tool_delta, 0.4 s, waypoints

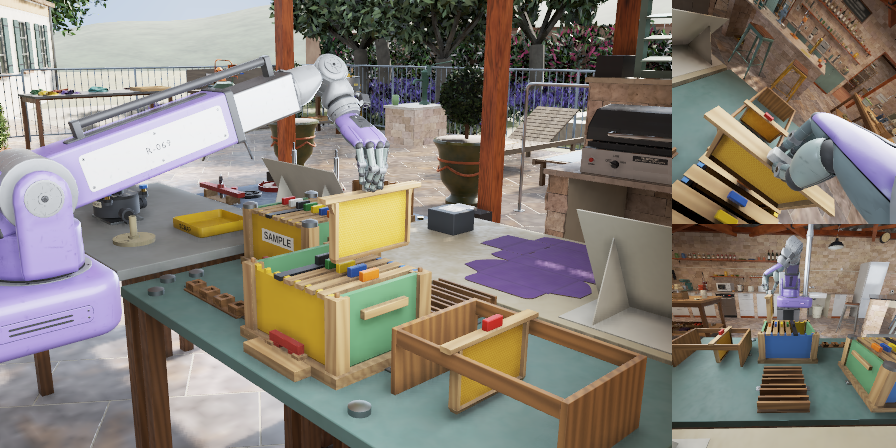R 68 252 1292, 1 100 -1, 65 -1 -76, 8, tips 15 41 123, 22 64 123, 3 64 125, -12 65 119, -27 67 108. Base. Camera 1398, 0 25 97, 100 0 0

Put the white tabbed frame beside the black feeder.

R487330506501500500492t502519492i499493499m500491496l500500500 B500500500
